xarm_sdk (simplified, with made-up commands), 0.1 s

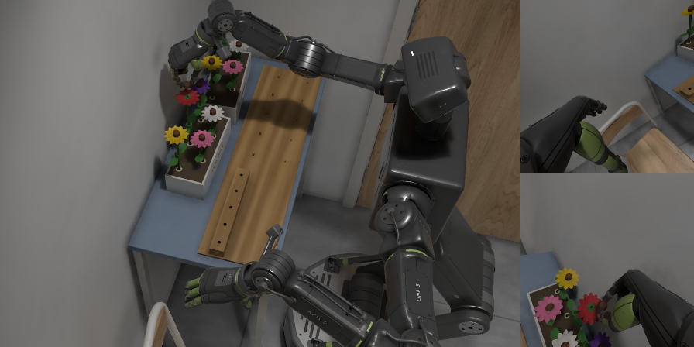R 649 -123 1086, 1 -4 -100, 87 50 -1, 7, tips 15 30 124, 16 59 126, 7 45 64, -10 41 57, -22 42 52. L 382 448 1071, 0 0 -100, -100 0 0, 96, tips 15 12 123, 21 -106 124, 4 -106 125, -13 -107 122, -28 -104 102. Base. Camera 221 992 2254, 11 -60 -80, -97 -25 5
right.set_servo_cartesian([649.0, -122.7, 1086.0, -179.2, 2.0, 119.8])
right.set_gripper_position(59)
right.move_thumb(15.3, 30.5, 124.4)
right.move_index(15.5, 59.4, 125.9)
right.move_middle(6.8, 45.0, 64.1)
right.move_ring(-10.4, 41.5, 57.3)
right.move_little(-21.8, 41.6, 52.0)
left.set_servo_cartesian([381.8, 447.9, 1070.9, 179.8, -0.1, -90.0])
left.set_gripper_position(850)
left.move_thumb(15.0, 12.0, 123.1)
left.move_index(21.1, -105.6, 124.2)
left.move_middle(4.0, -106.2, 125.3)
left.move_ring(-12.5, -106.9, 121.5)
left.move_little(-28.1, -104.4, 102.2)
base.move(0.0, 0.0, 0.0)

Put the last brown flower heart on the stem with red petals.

right.set_servo_cartesian([648.2, -119.4, 1071.0, -177.0, 2.0, 119.9])
right.set_gripper_position(0)
right.move_thumb(16.0, 38.6, 122.5)
right.move_index(16.6, 51.5, 123.6)
right.move_middle(6.8, 45.0, 63.9)
right.move_ring(-10.6, 41.7, 57.2)
right.move_little(-21.2, 40.7, 52.6)
left.set_servo_cartesian([381.9, 447.9, 1070.9, 179.9, -0.1, -90.0])
base.move(-0.1, 0.0, 0.0)
